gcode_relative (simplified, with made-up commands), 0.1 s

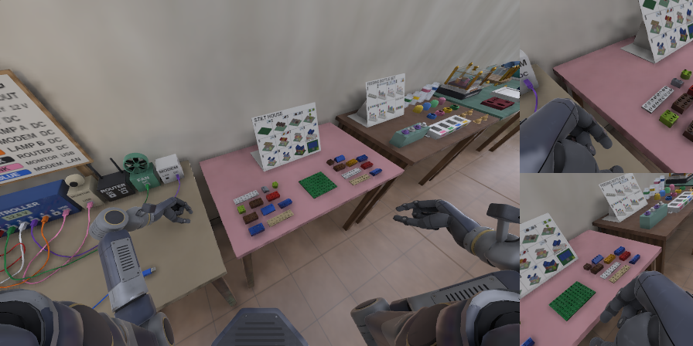R 360 -382 259, 45 56 -69, 78 -62 0, 9, tips 15 29 124, 15 64 126, 6 43 74, -10 40 66, -21 39 59. L 453 271 87, 2 -58 -82, -100 -3 0, 12, tips 15 -28 125, 15 -66 126, 6 -43 74, -10 -40 66, -21 -39 59. Base. Head 0 46. Camera 112 0 671, 70 0 -72, 0 -100 0

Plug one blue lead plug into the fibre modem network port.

T1 G91 G1 X0.0 Y0.0 Z0.0 A0.0 B0.0 C0.0 S9.6
T2 G91 G1 X0.0 Y0.0 Z0.0 A0.0 B0.0 C0.0 S11.4
M100 (base) -3.4 -0.5 2.7
